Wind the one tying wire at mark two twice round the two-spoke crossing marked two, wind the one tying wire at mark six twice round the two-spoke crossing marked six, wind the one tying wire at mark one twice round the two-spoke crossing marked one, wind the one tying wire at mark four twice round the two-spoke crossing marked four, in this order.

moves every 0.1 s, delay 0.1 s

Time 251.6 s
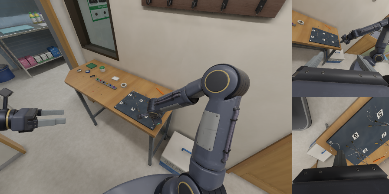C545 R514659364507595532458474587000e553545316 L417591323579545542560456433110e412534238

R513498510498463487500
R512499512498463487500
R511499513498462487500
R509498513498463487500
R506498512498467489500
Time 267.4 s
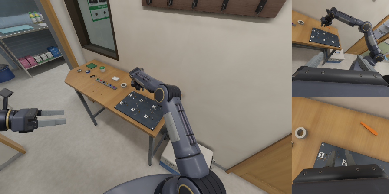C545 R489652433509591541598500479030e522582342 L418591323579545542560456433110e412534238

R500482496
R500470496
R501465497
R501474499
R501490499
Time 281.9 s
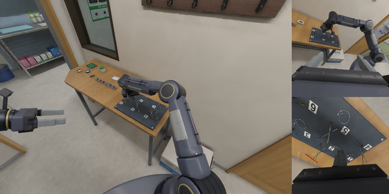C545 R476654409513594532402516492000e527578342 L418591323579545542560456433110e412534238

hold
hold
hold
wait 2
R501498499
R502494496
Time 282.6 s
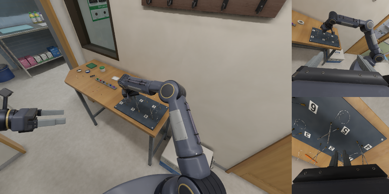C545 R476654409513594532402516492014e527578342 L418591323579545542560456433110e412534238

R503487493
R502477492
R501471493
R501479495
R502491498
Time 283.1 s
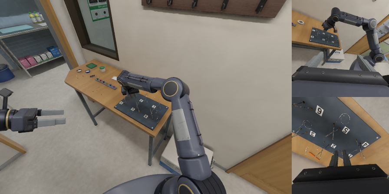C545 R477645407513594532402516492014e528573339 L418591323579545542560456433110e412534238

hold
hold
R499501499
R497501498
R496501497
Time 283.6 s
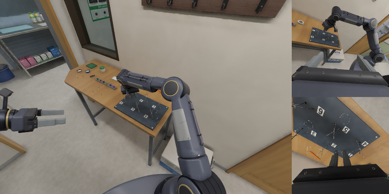C545 R477645406513594532402516492014e528572339 L418591323579545542560456433110e412534238

R496499497
R496494496
R497490495
R498491496
hold
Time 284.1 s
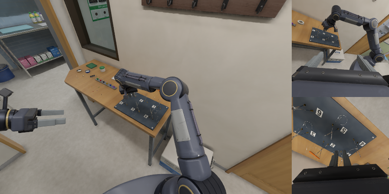C545 R474642405513594532402516492014e527571338 L418591323579545542560456433110e412534238

R501499499
hold
R501497499500500500516
R500489496
R497479492
R494467487e500489494
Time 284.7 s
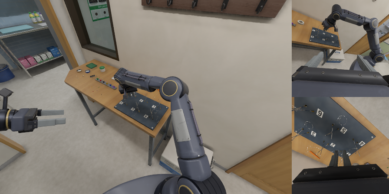C545 R474641404513594532402517492014e527570338 L418591323579545542560456433110e412534238

R491460483
R488456480
R486460479
R487467481
R491477485
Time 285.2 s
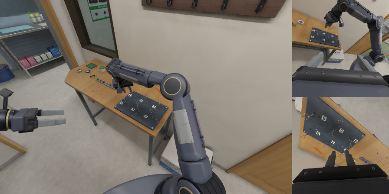C545 R469622396513594532402516492030e525563333 L418591323579545542560456433110e412534238

R496488491
hold
hold
hold
hold
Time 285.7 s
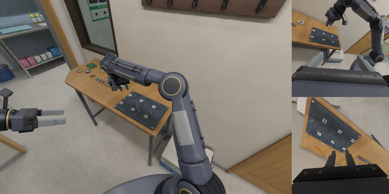C545 R466616392513594532402517492030e524561330 L418591323579545542560456433110e412534238

hold
hold
hold
hold
hold
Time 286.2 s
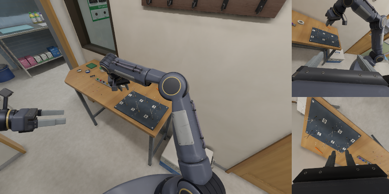C545 R466616392513594532402517492030e524561330 L418591323579545542560456433110e412534238

done
